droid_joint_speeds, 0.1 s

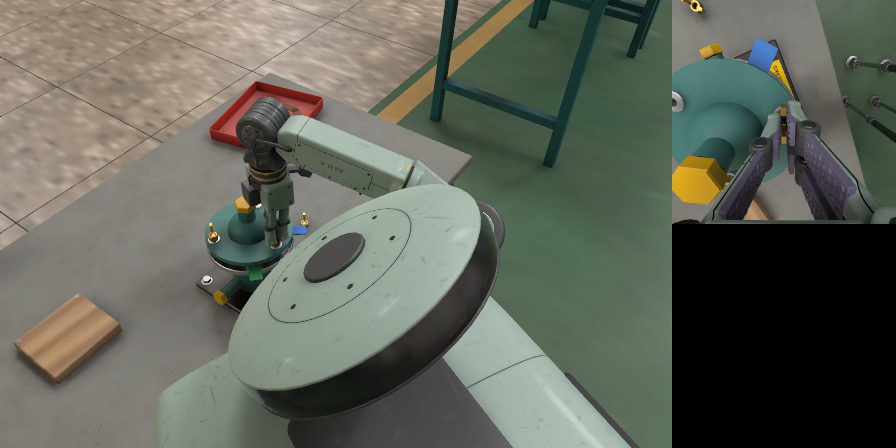R joints 79 113 -67 110 -60 101 127, 613 -116 186, 0 0 -100, -100 -4 0, 4. Torso joints 592. Base. Camera -135 164 1004, 62 -34 -71, -48 -88 0

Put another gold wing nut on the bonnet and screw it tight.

[0.00, 0.00, 0.00, 0.00, 0.00, 0.00, 0.00, 1.00, 0.000, 0.000, 0.000, 0.00]
